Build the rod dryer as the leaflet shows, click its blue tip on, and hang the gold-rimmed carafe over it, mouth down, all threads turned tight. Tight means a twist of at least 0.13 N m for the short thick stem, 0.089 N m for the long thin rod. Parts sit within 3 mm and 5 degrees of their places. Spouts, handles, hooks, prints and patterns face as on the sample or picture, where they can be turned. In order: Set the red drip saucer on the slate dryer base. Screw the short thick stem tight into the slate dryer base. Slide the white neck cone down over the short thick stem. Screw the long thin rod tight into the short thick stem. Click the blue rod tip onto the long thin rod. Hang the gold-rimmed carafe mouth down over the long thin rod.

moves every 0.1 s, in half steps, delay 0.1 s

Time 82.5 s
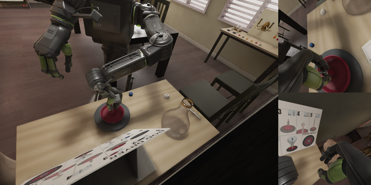C546 R446568335500600501458500409020t515530624i524564625m506564625r490540566l479539559e392526400 L484633349486598485435479427013t515467624i523439625m505439625r490457556l478458551e531557378

hold
hold
L499496503498498501500t498490497i499506498m500506498
L499496503498496501500t500498500i500501500m500501500
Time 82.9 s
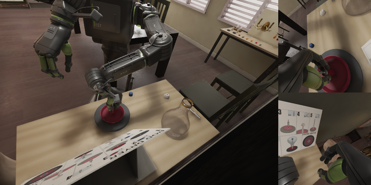C546 R446568335500600501458500409020t515530624i524564625m506564625r490540566l479539559e392525400 L484633349486598485435480427013t515467624i523439625m505439625r490457556l478458551e531557378

L499496503498488501500t500502500i500498500m500498500
L498496501500474500500t500503500i500496500m500496500
L496496502500442500500t500505500i500495500m500494500r500501501l500501501
L497496503500412500500t500505500i500494500m500495500r500501502e515512504
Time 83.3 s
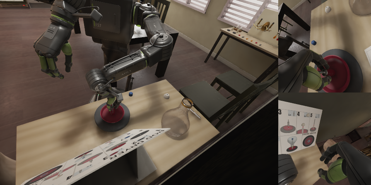C546 R446568335500600500458500409020t515530624i524564625m506564625r490540566l479539559e392525400 L484632349490598482454479414021t515471624i523435625m505435625r490457556l478458551e532559378

L497498503500396500500m501497500r500502506l501502505
L499498503500394500500i500499500r500501504l501501503e537508510
L499500503500394500500r500503504l501501506
L496496502500394500500r500502503e550500515
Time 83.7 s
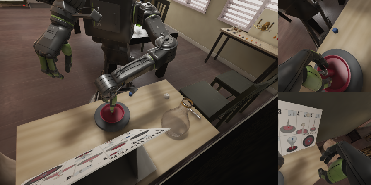C546 R446569335500600501458500409020t515530624i524564625m506564625r490540566l479539559e392525400 L484632349506598480528479406027t515474624i523432625m506432625r490460561l479460555e539561380

L496498502500394500500r500501503l500501504
L498498501500392500500r500500502
L498498501500392500500r500500502e555492522
L498498501500394500500r500499501
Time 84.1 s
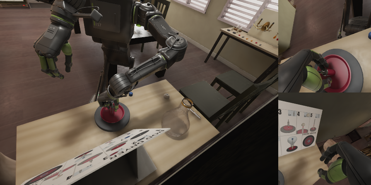C546 R446568335500600501458500409020t515530624i524564625m506564625r490540566l479539559e392525400 L484633349519598491587479456027t515474624i523432625m506432625r490461564l478461559e551560384

L498496501500400500500r500499501
L498496501500404500500r500499501e533478516
L499498503500410500500
L498498501500414500500
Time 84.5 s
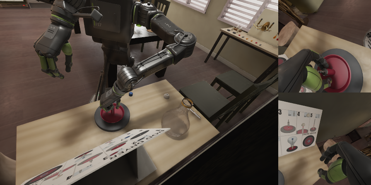C546 R446568335500600500458500409020t515530624i524564625m506564625r490540566l479539559e392525400 L485632349521598505595479524027t515474624i523432625m506432625r490460566l478461559e558555388

L499498503500416500500
L498496501500416500500
L500498500500414500500
L501498502500410500500
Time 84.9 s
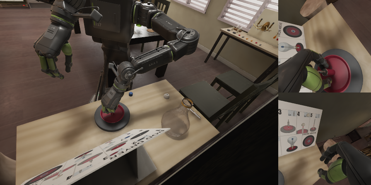C546 R446568335500600501458500409020t515530624i524564625m506564625r490540566l479539559e392525400 L485632349514598516563479575027t515474624i523432625m506432625r490460566l478461559e559554389

L501498502500404500500
L500498500500398500500
L500498500500394500500e458514479
L501498502499392498500
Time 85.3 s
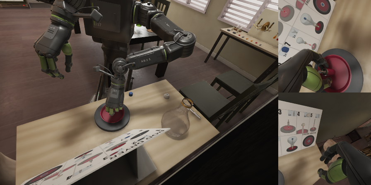C546 R446568335500600501458500409020t515530624i524564625m506564625r490540566l479539559e392525400 L484632349499598521496479598027t515474624i523432625m506432625r490460566l478461559e555557386

L501498502501392497500
L500498504502392499500e446520480
L500498504500392500500
L499498503499394498500e448520485
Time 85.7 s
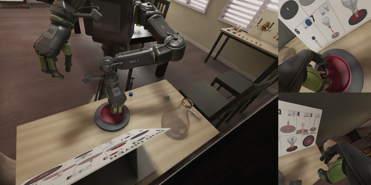C546 R446568335500600500458500409020t515530624i524564625m506564625r490540566l479539559e392525400 L484632349484598514426479564027t515474624i523432625m506432625r490460566l478461559e544561382

L500500504500394500500
L500496504500410500500t500490500i500510500m500511500
L500498504500442500500t500496499i500502499m500503499e476510495
L499498503500472500500t500498501i500504500m500504500
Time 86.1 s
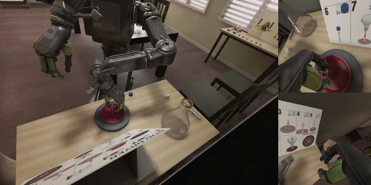C546 R446568335500600501458500409020t515530624i524564625m506564625r490540566l479539559e392525400 L484632349479598502403479508017t515469624i523437626m507437626r490460566l478461559e537565380

L499498503500492500500t501500500i500502500m500502499
L500496500500502500500t501491498i500507499m500507498r500500499l501500499
Lt502483494i499510497m499510496r500500497l501500497
L498498501t502480493i498511496m499510496
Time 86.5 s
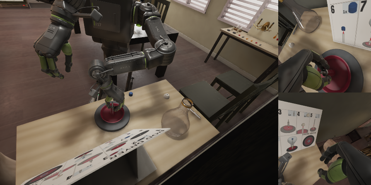C546 R446568335500600500458500409020t515530624i524564625m506564625r490540566l479539559e392525400 L484632349479598501402479505014t515468624i524440625m506439625r490460565l479461558e536565380

Li498509497m499510496r500500497l501500497
Lm500511496r500500497l501499497
L499496503500522500500
L498498501500564500500r500500497l500500498
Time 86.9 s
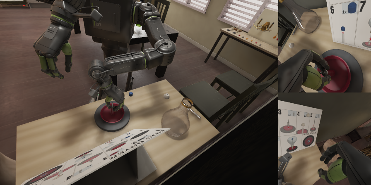C546 R446568335500600501458500409020t515530624i524564625m506564625r490540566l479539559e392525400 L484632349479598502402479507013t516468624i523440625m506439625r490460561l479460555e536565380

L497498499500592500500i499509497r500500497l500500498
L497498499498602501500e538474508
L496498500499604503500t498481494r499499498l500499498
L494498501501604502500
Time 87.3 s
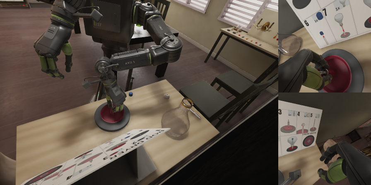C546 R446568335500600501458500409020t515530624i524564625m506564625r490540566l479539559e392525400 L485632349487598516435479573012t520467624i524439625m506441625r490460558l479460552e545560382

L499498503500478500500t494482493m500508496e488506497
L499498503t492482493i498511496r500499499l500499499
hold
Li498509497r500498499
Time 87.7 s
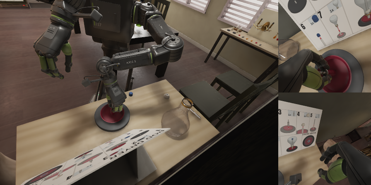C546 R446568335500600501458500409020t515530624i524564625m506564625r490540566l479539559e392525400 L484632349486598514428480566013t517468624i523440625m506440625r490459557l478459551e544560382

hold
Lt497487495i499506498m500506497
L499498503500500500500t499496499i500502499m500502499r500501500
Lt500501500i500499500m500499500
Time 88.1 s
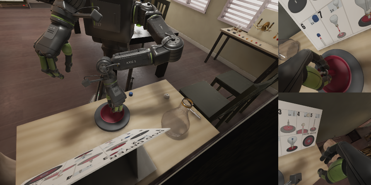C546 R446568335500600501458500409020t515530624i524564625m506564625r490540566l479539559e392525400 L484632349485598514428480566014t517468624i524440625m506440625r490458556l478459551e544560382

Lt500503500i500497500m500496500
Lt500504500i500496500m500495500
hold
Lt499502500m500497500r500501502l500501501
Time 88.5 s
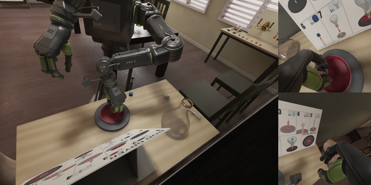C546 R446568335500600501458500409020t515530624i524564625m506564625r490540566l479539559e392525400 L484632349485598514428480566022t517472624i524436625m506435625r490459556l478459551e544560382

Li500498500r500502503l501503503
L499498503498500501500t498502500i500497500m500497500r500501506l500502505
L500498504494504507500r500500504
L502500504490510513500r500500503l500500502
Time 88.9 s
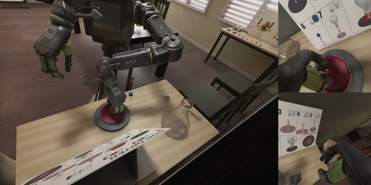C546 R446568335500600501458500409020t515530624i524564625m506564625r490540566l479539559e392525400 L484632349483598513429479567026t516474624i524433625m506432625r490460562l478461555e545560382

L503500503486514517500r500500502l501500502
L504500505483516521500i500499500r500500502
L502498506482518523500r500500502
L502500506482518523500r500500502l500500502
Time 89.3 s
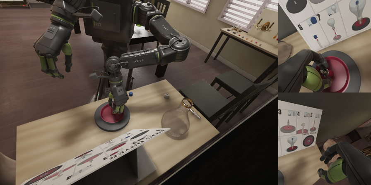C546 R446568335500600501458500409020t515530624i524564625m506564625r490540566l479539559e392525400 L485633349470595504441479578028t515474624i524432625m506432625r490460564l479461557e555562387

L502500506482518523500r500500502
L502500504482518523500
L502500504482518523500l500500501
L502500504482518523500e544510536
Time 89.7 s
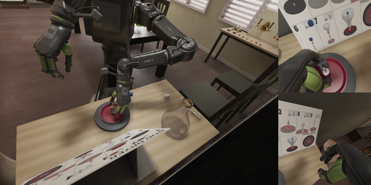C546 R446568335500600501458500409020t515530624i524564625m506564625r490540566l479539559e392525400 L485633349455589496456481588028t515474624i524431625m506432625r490460566l478461559e566565395

L503500503482516523500
L503502503482516523500
L502502504480518524500
L502500504480518524500
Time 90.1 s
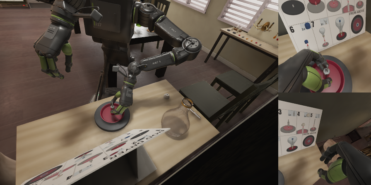C546 R446568335500600501458500409020t515530624i524564625m506564625r490540566l479539559e392525400 L485633350439579491471488595028t515474624i524431625m506432625r490460566l478461559e574568403

L503500501482518523500
L503500501482516523500
L501500502485514520500
L502502504487512514500
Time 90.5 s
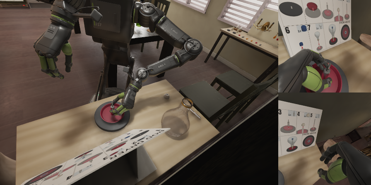C546 R446568335500600501458500409020t515530624i524564625m506564625r490540566l479539559e392525400 L485634350426567490484497599028t515474624i524431625m506432625r490460566l478461559e579572410

hold
L499498503499502503500
hold
hold
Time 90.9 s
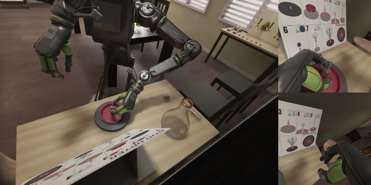C546 R446568335500600501458500409020t515530624i524564625m506564625r490540566l479539559e392525400 L485634350424564491487499599028t515474624i524431625m506432625r490460566l478461559e580574412

Lt500494500i500506500m500506500
Lt500489500i500511500m500511500
Lt500494500i500506500m500505500
Lt500493498i499502499m500502499r500500499l501500499
Lt502482492i498506496m499507495r500500497l501499498
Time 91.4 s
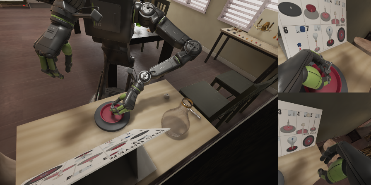C546 R446568335500600501458500409020t515530624i524564625m506564625r490540566l479539559e392525400 L485634350424564490487499599016t515468625i524438626m507437626r490460566l478461559e580574412

Lt504470486i498513494m499514493l501500497
Li498514495m499515493r500500497l501500497
L500496500498504501500t503472487i498516495m499517493r500500497l500500498
L500496500498510501500t503471487r500500497l500500498
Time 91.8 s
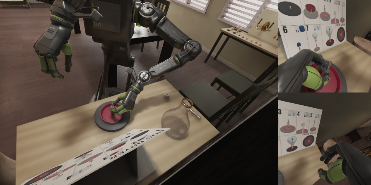C546 R446568335500600501458500409020t515530624i524564625m506564625r490540566l479539559e392525400 L485634350424564491488499599013t515465623i523438624m506437624r490460562l479461556e580574412

L500496500500514500500r500500497l500500498
L500498500500516500500t503470486r500500497l501499498
L500498500500516500500
L500496500500518500500m500514493r500499498l500499498
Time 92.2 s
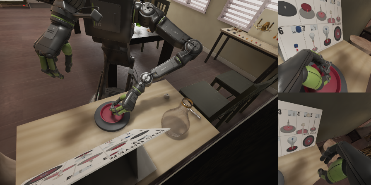C546 R446568335500600501458500409020t515530624i524564625m506564625r490540566l479539559e392525400 L485634350423564497497500600012t516466623i524439625m505438624r491460559l479461554e580572412

L500496500500520500500
L500496500500520500500
L500496500500522500500m500513495r499499499l500499499
L500496500500520500500
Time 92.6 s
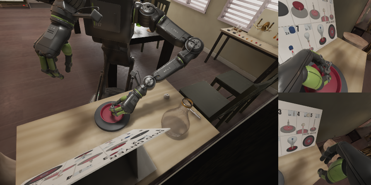C546 R446568335500600501458500409020t515530624i524564625m506564625r490540566l479539559e392525400 L485634349424564510512500599012t517466624i524439625m506439623r491459557l479459552e579567408

L498496501500512500500
Lt500468484r500498499
L499494503500502500500
hold
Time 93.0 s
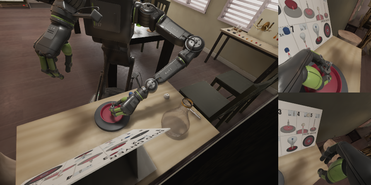C546 R446568335500600501458500409020t515530624i524564625m506564625r490540566l479539559e392525400 L485634349425564515519500598012t518466624i524439625m506439623r490458556l478459551e578566406

hold
Lt499477490i498510496m499508497
Lt499493498i499503499m500503499
Lt500501500i500499500m500499500
L500496504t500503500i501497500m501496500
Lt500504499i500496500m501495500
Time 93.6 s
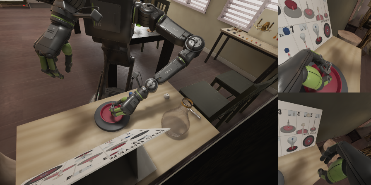C546 R446568335500600501458500409020t515530624i524564625m506564625r490540566l479539559e392525400 L486634349425564515520500598017t517469624i524437625m506437623r490457556l478459551e578566406

Lt500503500i500497500m500497500
hold
Li500501500
Lt500501500i500501500
Lt499502500i500500501m500500501r500500503l501502503
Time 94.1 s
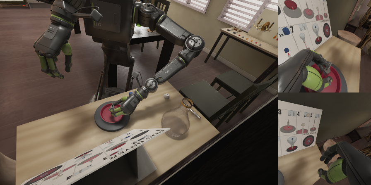C546 R446568335500600501458500409020t515530624i524564625m506564625r490540566l479539559e392525400 L485634349425564516520500598022t517472624i524435625m506434623r490457556l478459551e578566406

Li500499500m500499501r500501504l500502505
Lt498501500i500498500m500499501r500502507l500502504
Lm500499501r500501504
R498494505500498500500 L498492501r500500503l500500502
